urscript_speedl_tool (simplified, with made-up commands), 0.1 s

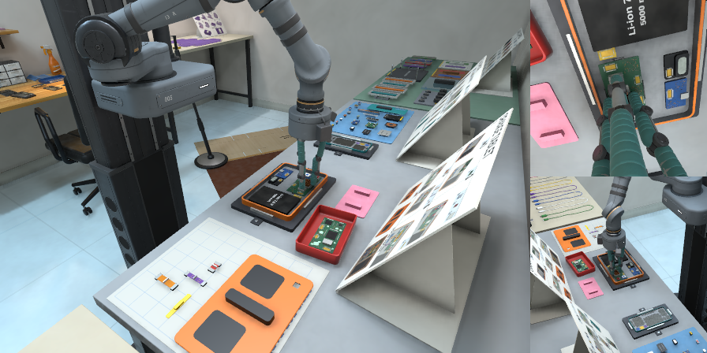R 100 451 715, 0 100 0, -100 0 5, 26. Base. Camera 488, -1 52 85, 100 2 0

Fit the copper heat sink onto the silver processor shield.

speedl(in_tool([0.000, 0.000, 0.000, 0.00, 0.00, 0.00]), a=5)
rq_move(183)
set_base([0.000, 0.000, 0.00])
